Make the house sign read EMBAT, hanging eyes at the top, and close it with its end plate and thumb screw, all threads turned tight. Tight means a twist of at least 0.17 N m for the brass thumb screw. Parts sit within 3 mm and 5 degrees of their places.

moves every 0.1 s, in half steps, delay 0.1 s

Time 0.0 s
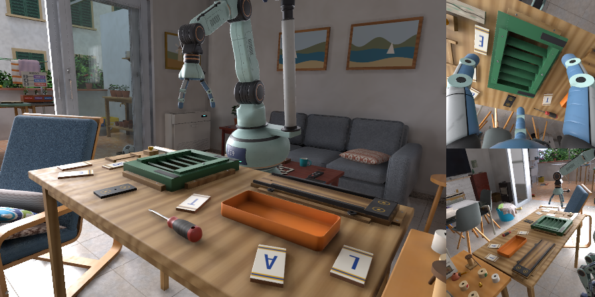C512 R471520527500600501562501422142t500418647i571541647m429541647e514419592

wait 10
B502500505
B509501516
B517501532
B525502547
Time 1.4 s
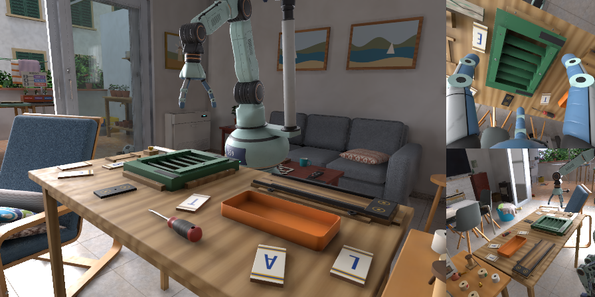C512 R472520522500600500566501425142t500418647i571541647m429541647e512419589

B531503558
B535504565
B536504568
B535504567
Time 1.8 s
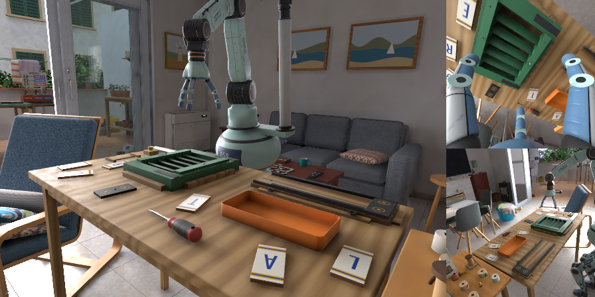C512 R480520502500600501579501439142t500418647i571541647m429541647e505419576

B532504561
B527503552
B520502540
B512501525
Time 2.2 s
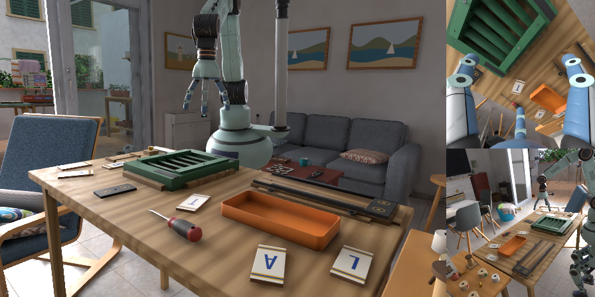C512 R488520487499600501588501452142t500418647i571541647m429541647e503419566

B504500509
hold
hold
hold
